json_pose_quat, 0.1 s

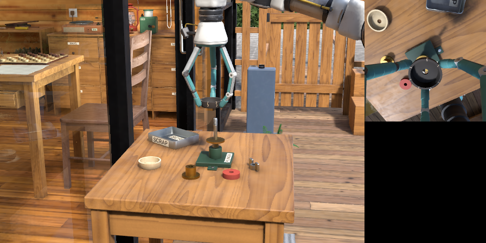R 487 -17 978, 0 0 -100, -81 -58 0, 52, tips 0 -32 199, 27 17 199, -28 16 199. Camera 223 1270 1296, 25 -93 -27, -97 -25 -2
{"arm": {"position": [0.487, -0.017, 0.978], "rotation": [0.001, -0.889, 0.457, 0.001], "gripper": 0.052, "thumb": [0.000, -0.032, 0.199], "index": [0.027, 0.017, 0.199], "middle": [-0.028, 0.016, 0.199]}}

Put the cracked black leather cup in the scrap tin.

{"arm": {"position": [0.532, -0.057, 0.989], "rotation": [0.001, -0.883, 0.470, 0.002], "gripper": 0.037, "thumb": [0.000, -0.022, 0.196], "index": [0.014, 0.009, 0.195], "middle": [-0.015, 0.009, 0.196]}}
